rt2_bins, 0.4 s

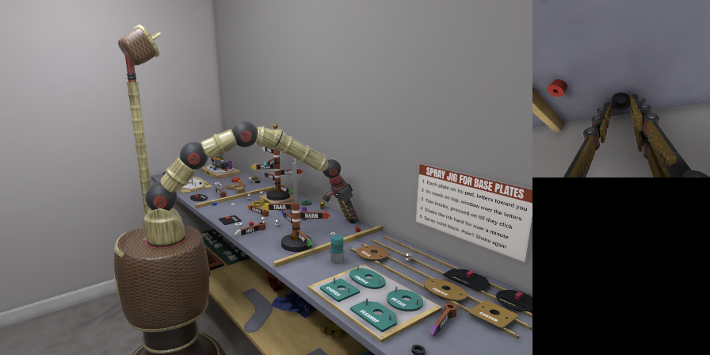R 885 -77 28, 42 5 -91, -11 99 1, 32. Base. Camera 23 -1661 761, 26 92 -28, 96 -29 -5

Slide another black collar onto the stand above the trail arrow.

0 123 127 149 128 128 128 204 128 128 128
